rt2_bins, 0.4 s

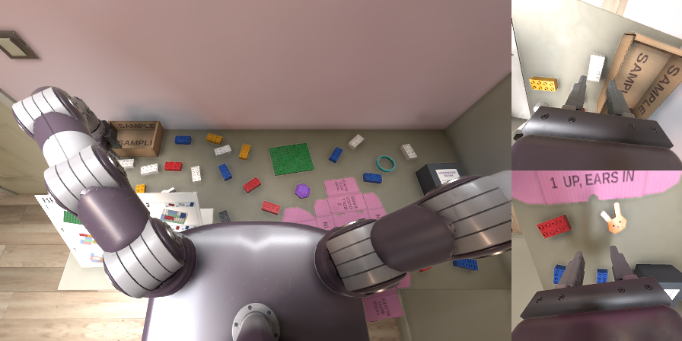R 194 -572 89, 1 1 -100, 97 25 1, 48. L 465 514 97, 0 -1 -100, 100 10 0, 38. Base. Head 0 63. Camera 6 0 846, 45 0 -89, 0 -100 0

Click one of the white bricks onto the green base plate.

0 76 72 118 128 128 72 125 128 131 122 128 127 127 152 128 128 128 128 128
